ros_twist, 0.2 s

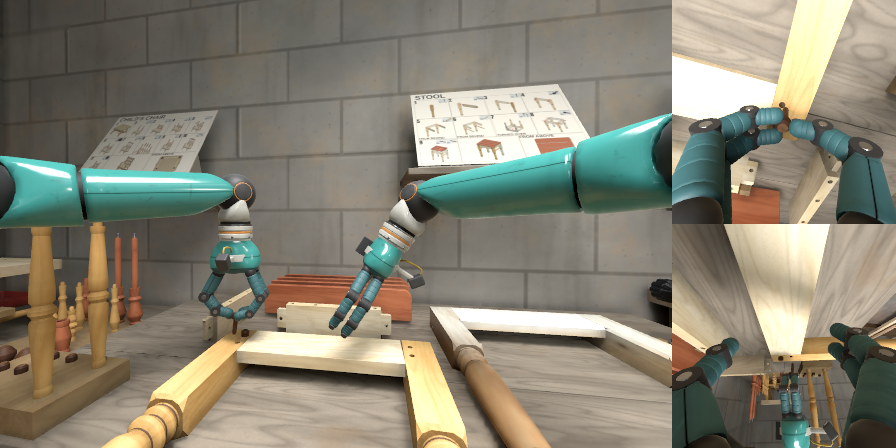R 622 95 798, -4 54 -84, -100 -7 0, 97, tips 0 -58 145, 12 56 147, -12 57 147. L 594 300 778, -1 0 -100, -28 96 0, 5, tips 0 14 129, 12 -9 131, -12 -9 131. Base. Head 12 0. Camera 181 19 958, 98 21 -1, 21 -98 0

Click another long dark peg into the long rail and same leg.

right_twist: {linear: {x: 0.000, y: 0.000, z: 0.000}, angular: {x: 0.00, y: 0.00, z: 0.00}}
right_gripper: {position: 0.099}
right_thumb: {thumb_x: 0.000, thumb_y: 0.000, thumb_z: 0.000}
right_index: {index_x: 0.000, index_y: 0.000, index_z: 0.000}
right_middle: {middle_x: 0.000, middle_y: 0.000, middle_z: 0.000}
left_twist: {linear: {x: 0.004, y: -0.010, z: -0.033}, angular: {x: -0.21, y: -0.17, z: 0.03}}
left_gripper: {position: 0.001}
left_thumb: {thumb_x: 0.000, thumb_y: 0.000, thumb_z: 0.000}
left_index: {index_x: 0.000, index_y: 0.000, index_z: 0.000}
left_middle: {middle_x: 0.000, middle_y: 0.000, middle_z: 0.000}
cmd_vel: {linear: {x: 0.000, y: 0.000}, angular: {z: 0.00}}
head: {pan: 0.00, tilt: 0.00}
